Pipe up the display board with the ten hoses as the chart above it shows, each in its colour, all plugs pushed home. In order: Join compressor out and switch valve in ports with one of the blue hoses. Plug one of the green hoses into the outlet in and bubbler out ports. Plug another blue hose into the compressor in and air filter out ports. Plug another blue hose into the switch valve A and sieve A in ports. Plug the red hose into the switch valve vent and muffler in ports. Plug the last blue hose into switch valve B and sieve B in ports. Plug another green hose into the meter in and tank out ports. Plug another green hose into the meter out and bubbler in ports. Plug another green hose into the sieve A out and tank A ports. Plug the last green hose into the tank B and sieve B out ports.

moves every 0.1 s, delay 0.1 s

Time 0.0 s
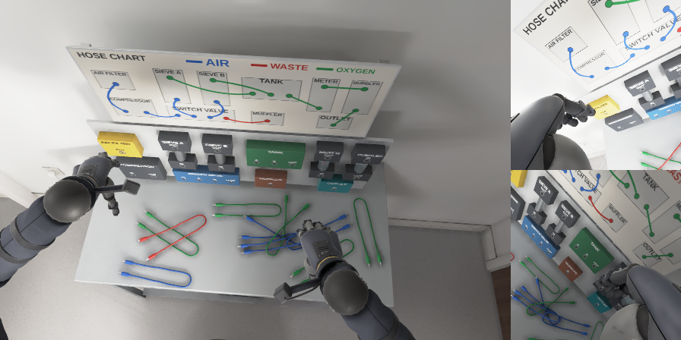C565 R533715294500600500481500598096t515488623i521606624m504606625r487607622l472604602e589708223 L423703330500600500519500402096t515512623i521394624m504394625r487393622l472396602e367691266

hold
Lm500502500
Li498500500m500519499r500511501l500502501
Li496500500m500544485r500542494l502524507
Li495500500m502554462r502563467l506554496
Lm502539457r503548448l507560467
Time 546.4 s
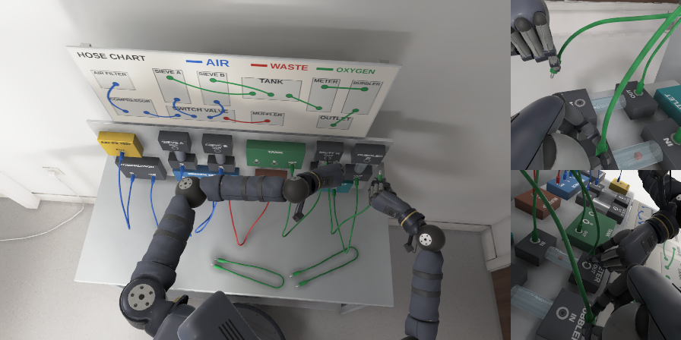C565 R597766361508527596400500508001t515535624i516557625m507545563r490543556l478542551e609780243 L561775376509564577401500511002t516466623i517444625m506455563r490457556l478458551e456762350

hold
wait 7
L501499500
L501499501
L501499502
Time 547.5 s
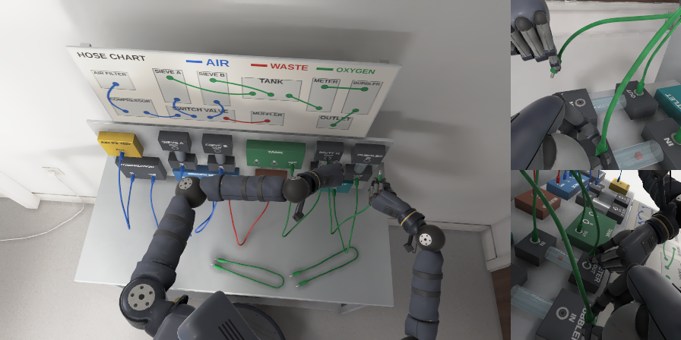C565 R597766361508527596400500508001t515535624i516557625m507545563r490543556l478542551e609780243 L561774376509564577401500511002t516466623i517444625m506455563r490457556l478458551e456762350

L500500503
L500500503
L499500504
hold
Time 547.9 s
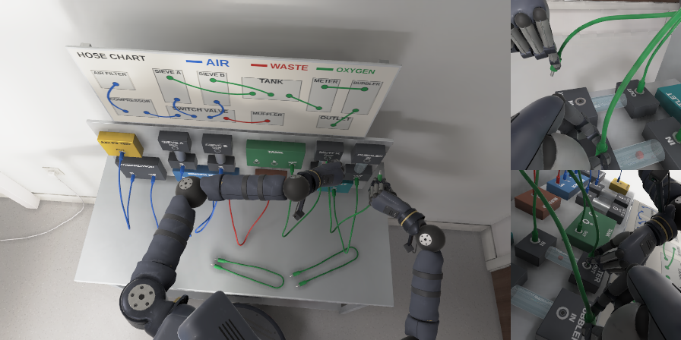C565 R597766361508527596400500508001t515535624i516557625m507545563r490543556l478542551e609780243 L561775378509564577401500511002t516466623i517444625m506455563r490457556l478458551e457762350

hold
hold
hold
L500500501
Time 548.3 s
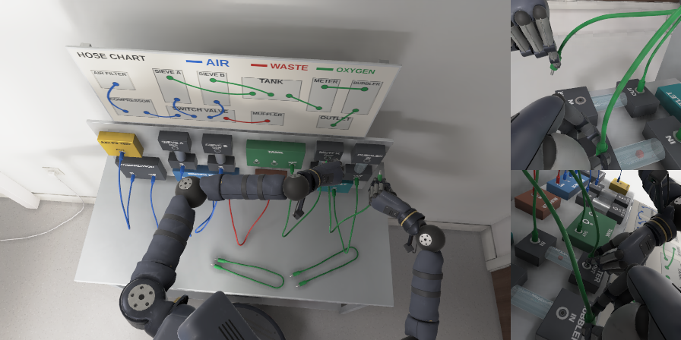C565 R597766361508527596400500508001t515535624i516557625m507545563r490543556l478542551e609780243 L561774378509564577401500511002t517466623i517444625m506455563r490457556l478458551e456762350

hold
L500500501
hold
hold
hold
L500500501
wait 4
L500501501501501500500
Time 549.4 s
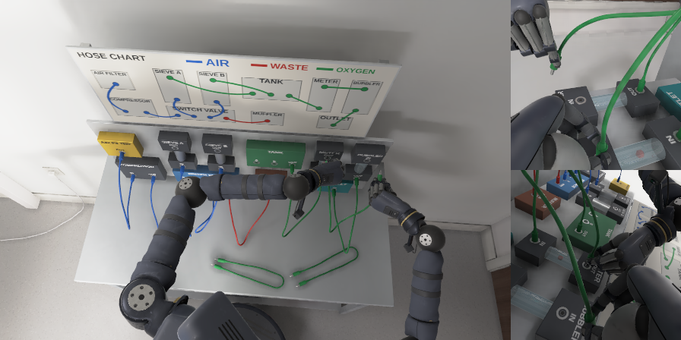C565 R597766361508527596400500508001t516535624i516557625m507545563r490543556l478542551e609780243 L561774378509564577401500511002t517466623i517444625m506455563r490457556l478458551e456762350

L499501505
L498501510
L498501512500499500500t503473488i505528485
L498501513
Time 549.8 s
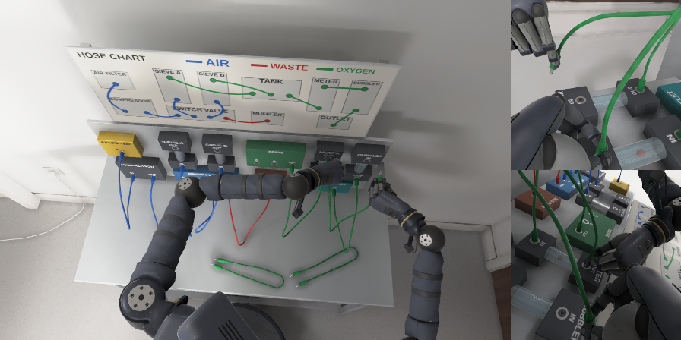C565 R597766361508527596400500508001t516535624i516557625m507545563r490543556l478542551e609780243 L561774379510563577401500513001t517465623i517443625m506455563r490457556l478458551e456762350

L497502514
L496502517501499500500
L495503519
L494503520t499473488i506528486
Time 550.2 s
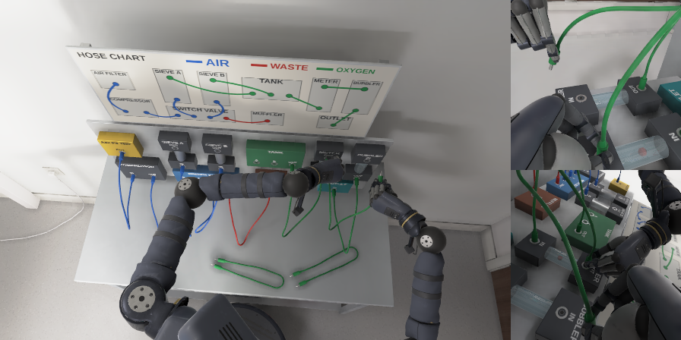C565 R597765360508527596400500508001t516535624i516557625m507545563r490543556l478542551e609780243 L561774380510563577401500513001t520466623i516444625m506455563r490457556l478458551e456762350

R499502506
R498502506 L496504513
L498502507
L499502500499499500500
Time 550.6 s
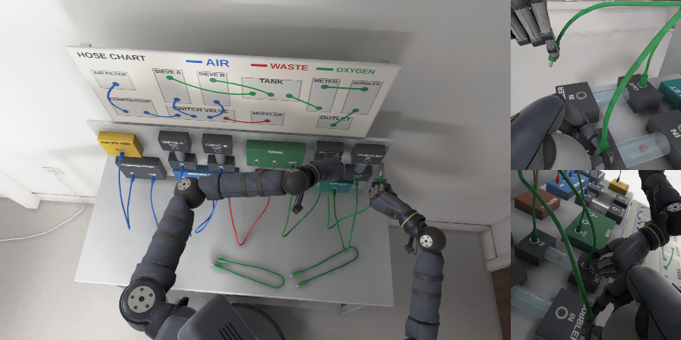C565 R597765360508527596400500508001t516535624i516557625m507545563r490543556l478542551e609780243 L561774382510562577401500513001t521465623i516444625m506455563r490457556l478458551e456762350

R500501503 L500501498
L500501498499500500500
L500500498
hold
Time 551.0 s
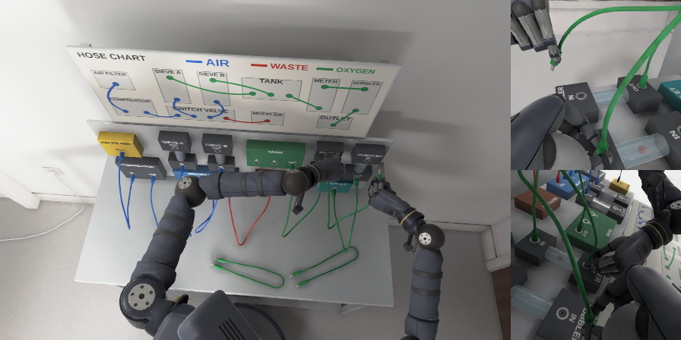C565 R597766362508527596400500508001t516535624i516557625m507545563r490543556l478542551e609780244 L561774381510563577401500513001t519465623i516443625m506455563r490457556l478458551e456762350

R501500499 L500500498
hold
hold
R499499500 L500500498
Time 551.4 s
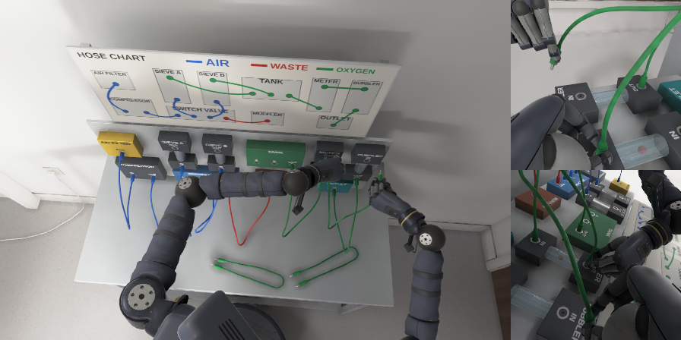C565 R597766362508527596400500508001t516535624i516557625m507545563r490543556l478542551e609780243 L561774381510563577401500512001t519465623i516443625m506455563r490457556l478458551e456762350

Lt502473488
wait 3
L500500498
hold
hold
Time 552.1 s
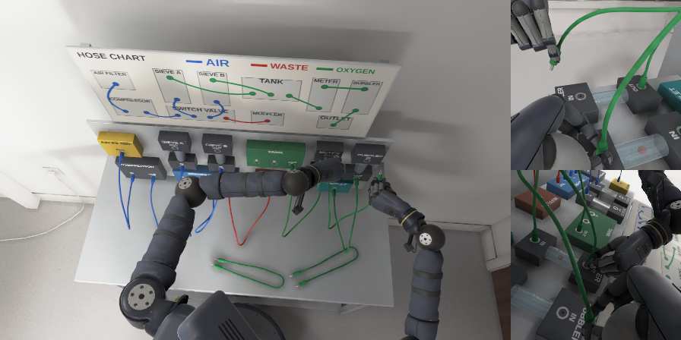C565 R597766362508527596400500508001t516535624i516557625m507545563r490543556l478542551e609780243 L561774381510563577401500512001t519465623i516443625m506455563r490457556l478458551e456762350

L500500498499501500500t504465482i508536478
L500499498499502500500t504463480i508537476
L500499498499502500500t504462480i509539476
L500499498499501500500
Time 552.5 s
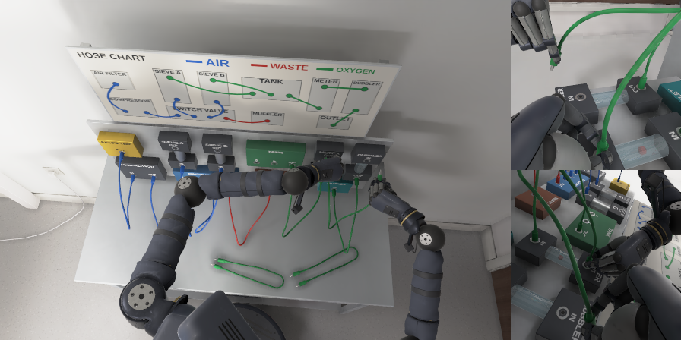C565 R597766362508527596400500508001t516535624i516557625m507545563r490543556l478542551e609780243 L561774381511564576401500514001t519465623i516443625m506455563r490457556l478458551e455762350

L498500504
R500500499 L496502513501499500500
L496503517
L496503516
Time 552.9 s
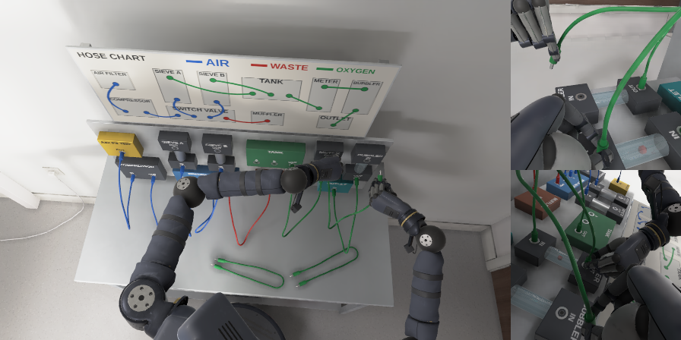C565 R597765360508527596400500508001t516535624i516557625m507545563r490543556l478542551e609780243 L561774382512564576401500515000t521464623i516443625m506455563r490457556l478458551e455762351

L498502510
R499503507 L499501501499499500500
R499502505 L500500497499500500500
L501500496
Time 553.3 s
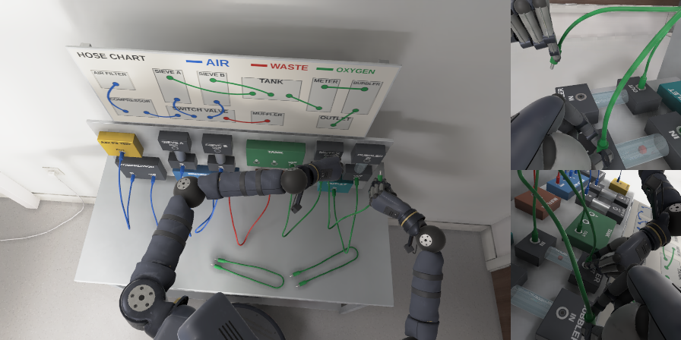C565 R597766362508527596400500508001t516535624i516557625m507545563r490543556l478542551e609780243 L561774381512564576401500515000t520464623i516443625m506455563r490457556l478458551e455762351

R500499498 L501500496
hold
hold
hold
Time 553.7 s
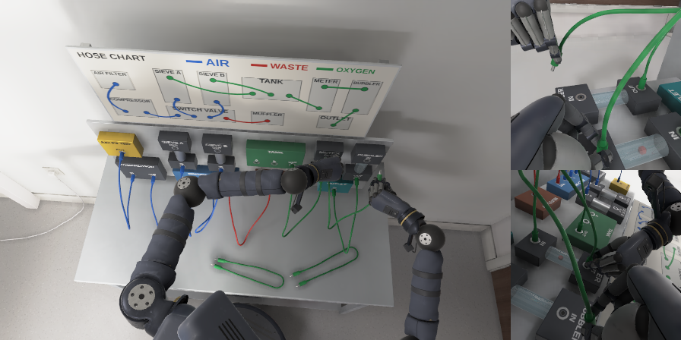C565 R597766362508527596400500508001t516535624i516557625m507545563r490543556l478542551e609780243 L561774381511564576401500515000t520464623i516443625m506455563r490457556l478458551e455762350

hold
hold
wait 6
Lt503467483i508537478
Lt501484494i503518493
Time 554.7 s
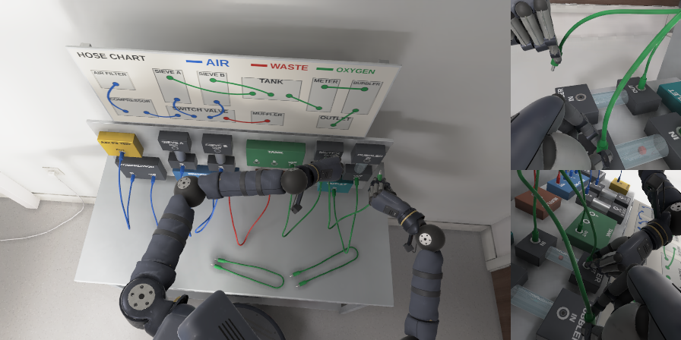C565 R597766362508527596400500508001t516535624i516557625m507545563r490543556l478542551e609780243 L561774381511564576401500515000t520464623i516443625m506455563r490457556l478458551e455762350

Lt500501500i500499500
Lt500501500i500498500
Lt500502500i499497500
Lt500502500i499497500
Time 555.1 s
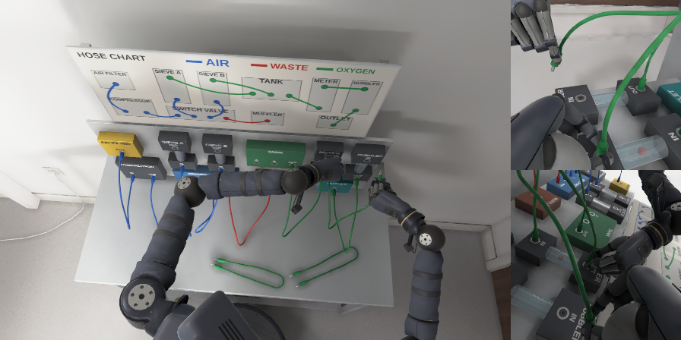C565 R597766361508527596400500508001t516535624i516557625m507545563r490543556l478542551e609780243 L561774380512564576401500515005t519467624i516440626m506455563r490457556l478458551e455762350

Lt499508500i500491500m500500502r500502502l500501501
Lt497511500i500490500m500501506r500501504l500500503
Lt497507500m500501504r500501503l500501503
Lm500501506r500501506l501503504
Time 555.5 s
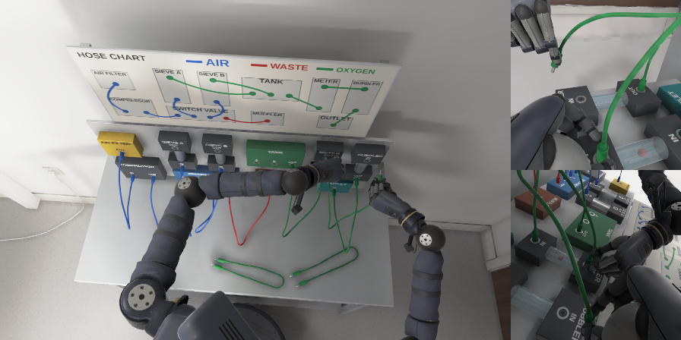C565 R597766361508527596400500508001t516535624i516557625m507545563r490543556l478542551e609780243 L561774380512564576401500515019t517477624i515430626m506456568r490459559l478459554e456762350

Lt498500501m500501505l501502505
Lm500500505r500500504
Lt499500500r500500502
L500498499m500500502r500500502l500500501
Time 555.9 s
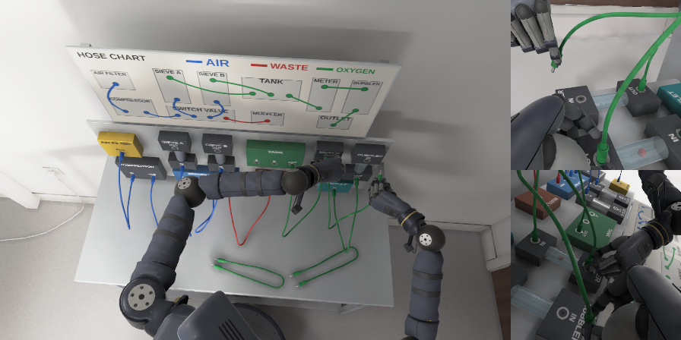C565 R597766361508527596400500508001t516535624i516557625m507545563r490543556l478542551e609780243 L561774380512564576401500515019t515477625i515429626m506457573r490459564l478461558e456762350

L500494498e499494501
L499489495
L497483492
L495477488
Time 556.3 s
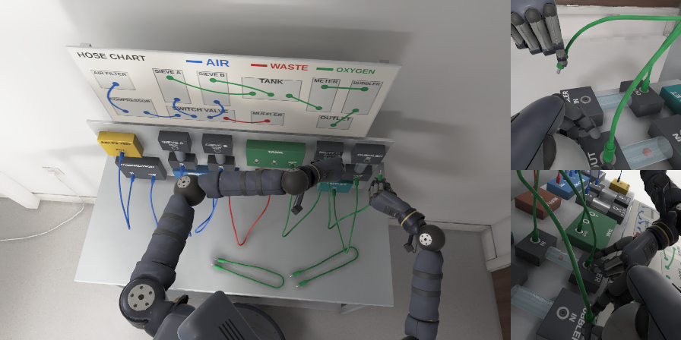C565 R597766361508527596400500508001t516535624i516557625m507545563r490543556l478542551e609780243 L561771379511564576401500515019t515477624i515429626m506457574r490460566l478461559e456760351

L492472485
R498499500498499500500 L483474483498502500500
R497498501495499501500 L473478482497503501500
R495497502489498501500 L461487482495505501500
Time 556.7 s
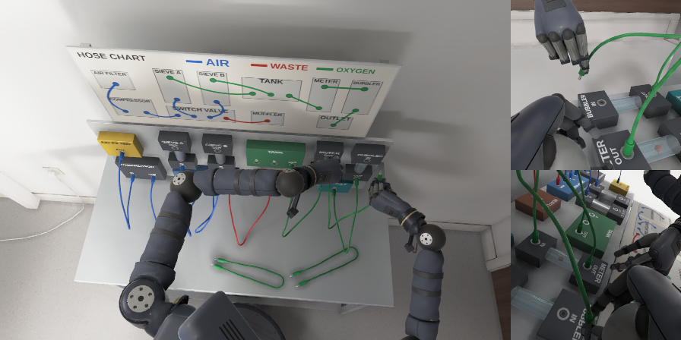C565 R597766361507529595400500507001t516535624i516557625m507545563r490543556l478542551e609780244 L556760372513565575401501517019t515477624i515429626m506457574r490460566l478461559e454755352

R493495503484497501500 L451496482493507501500
R493495504481497500500 L442504484492509502500
R493495504481497500500 L438509484491510503500
R494496503484498500500 L438511484490511504500e436505493
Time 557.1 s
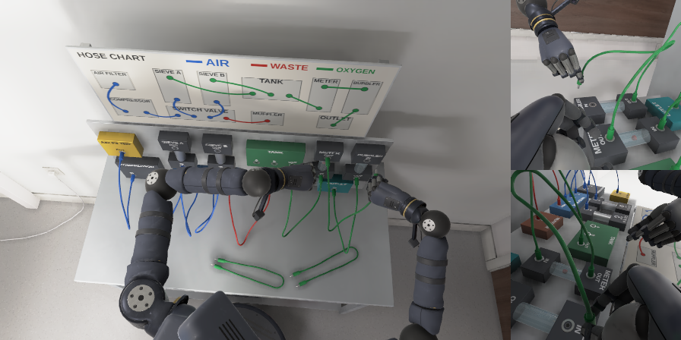C565 R594765363502554584400500503001t516535624i516557625m507545563r490543556l478542551e609769253 L531760363520573565404501529019t515477624i515429626m506457574r490460566l478461559e429757353

R496498502489499500500 L438511483490511504500
R498499501494499500500 L438511483491511504500
L439512483491511504500
L439512483491510505500
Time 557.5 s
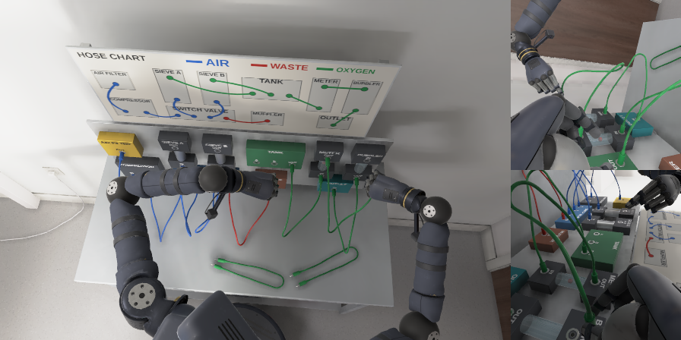C565 R592765363501562578400500501001t516535624i516557625m507545563r490543556l478542551e608765258 L505765355526582551411501545019t515477624i515429626m506457574r490460566l478461559e401758345

L439512483491510506500
L444510485491510505500
L451509487492509504500
L463507490495507504500
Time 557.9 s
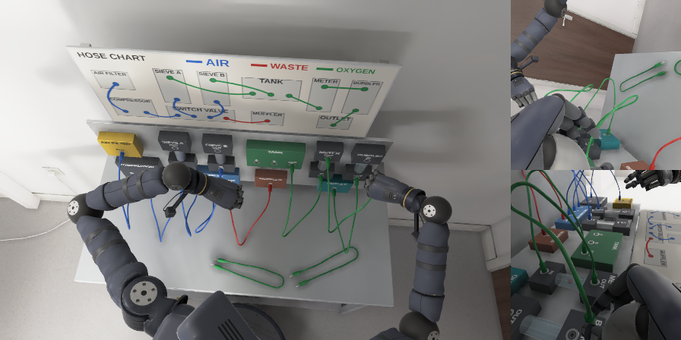C565 R592765363501562578400500501001t516535624i516557625m507545563r490543556l478542551e608765258 L481769348527589537418501557019t515477624i515429626m506457574r490460566l478461559e379756331

L475505493496504503500
L487503497497502502500
hold
hold
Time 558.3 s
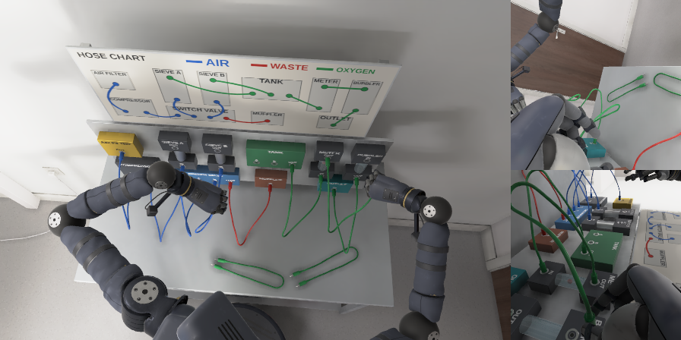C565 R592765363501562578400500501001t516535624i516557625m507545563r490543556l478542551e608765258 L474771346526591533420501560019t515477624i515429626m506457574r490460566l478461559e374753325

L500500500
Rt503529487i506470484r500500499
hold
hold
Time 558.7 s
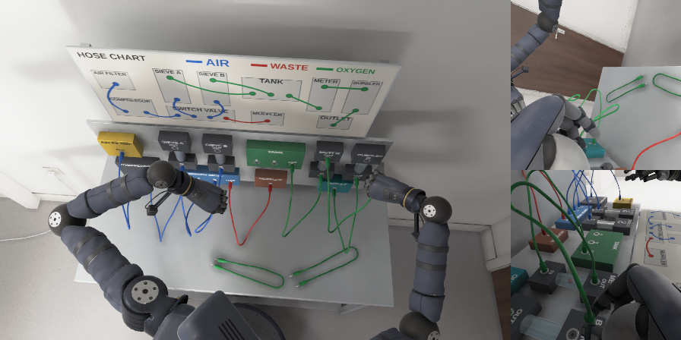C565 R592765363501562578400500501001t516535624i516557625m506545563r490543556l478542551e608765258 L474771346526591533420501560019t515477624i515429626m506457574r490460566l478461559e374753325

L500500499
hold
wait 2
R499504503
R499510507
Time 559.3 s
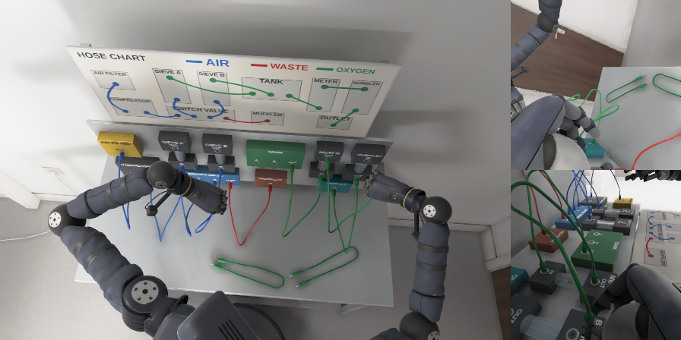C565 R593765363501562578400500501001t515535624i516557625m507545563r490543556l478542551e608765258 L474771345526591533420501560019t515477624i515429626m506457574r490460566l478461559e374753325

R498516511499501500500
R498518514
R498517515500501500500
R499513514
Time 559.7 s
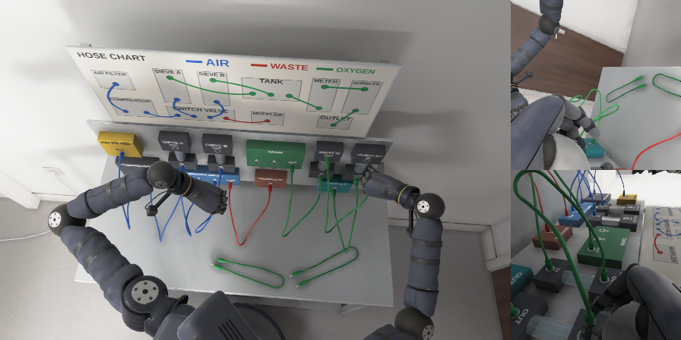C565 R592772369502563578400500503001t515535624i516557625m506545563r490543556l478542551e606768262 L474771346526591533420501560019t515477624i515429626m506457574r490460566l478461559e374753325

R500507511
R501502507
R500500505
R500500504
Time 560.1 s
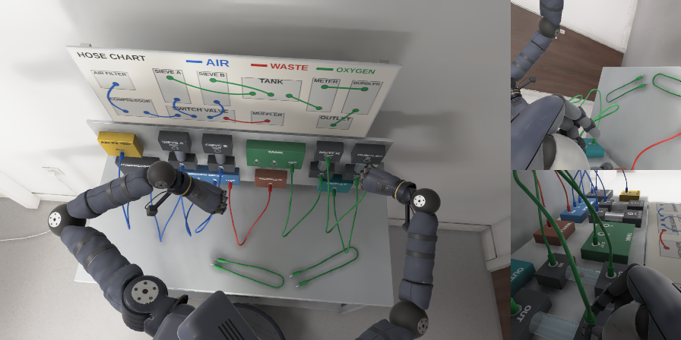C565 R592774373502563578400500503001t515535624i516557625m506545563r490543556l478542551e604768265 L474771346526591533420501560019t515477624i515429626m506457574r490460566l478461559e374753325

hold
R500500501
hold
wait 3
R500499501
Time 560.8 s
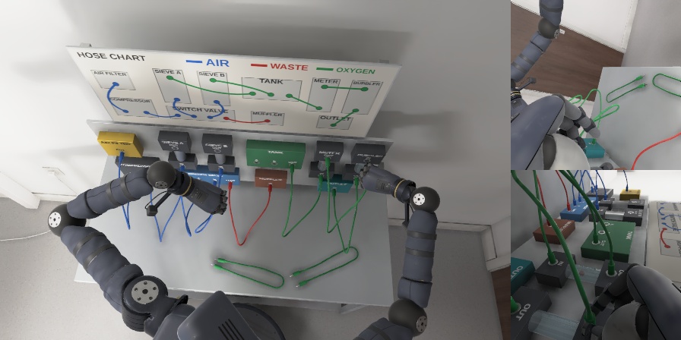C565 R592775374502563578400500503001t515535624i516557625m506545563r490543556l478542551e603767266 L474771345526591533420501560019t515477624i515429626m506457574r490460566l478461559e374753325

R501499502
R501499503
R500499503
R500499503
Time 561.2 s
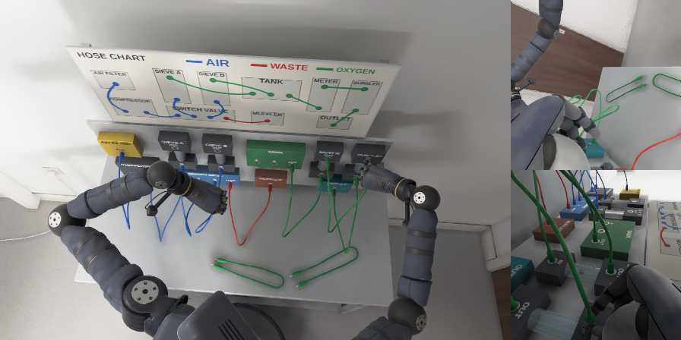C565 R592774375502563578400500503001t515535624i516557625m507545563r490543556l478542551e603767266 L474771345526591533420501560019t515477624i515429626m506457574r490460566l478461559e374753325

R500500503
hold
hold
hold
R500501500502501500500e504500496
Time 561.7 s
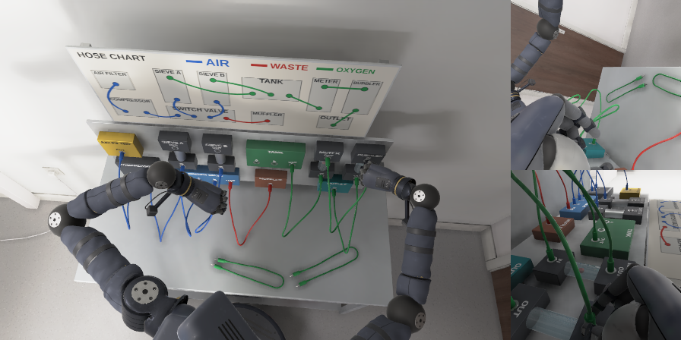C565 R592774376502563578400500503001t515535624i516557625m506545563r490543556l478542551e602766268 L474771345526591533420501560019t515477624i515429626m506457574r490460566l478461559e374753325

R500501500504501500500
R501501503
R502501507
R502500509501500500500
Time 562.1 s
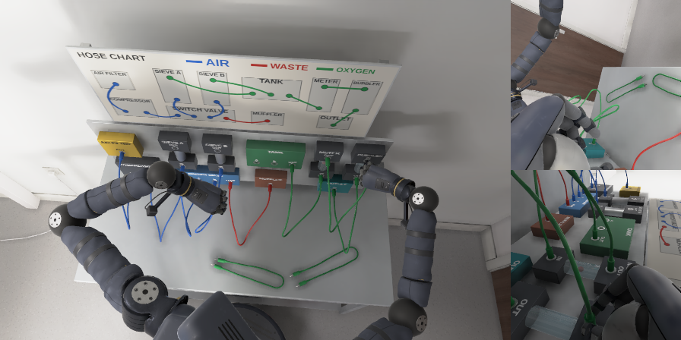C565 R592775376503560580400500504001t515535624i516557625m506545563r490543556l478542551e602767267 L474771345526591533420501560019t515477624i515429626m506457574r490460566l478461559e374754326

R502501511
R502502512
R503501513501501500500
R503502514
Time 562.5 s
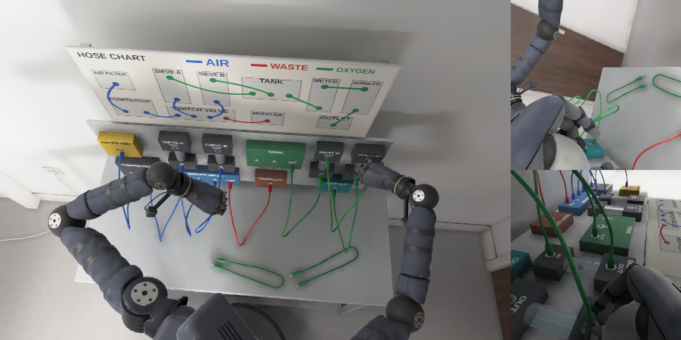C565 R592774378503560580400500503001t516535624i517557625m506545563r490543556l478542551e601766269 L474771344526591533420500560019t515477624i515429626m506457574r490460566l478461559e374754326

R504502515
R503502514
R503502510
R502502504
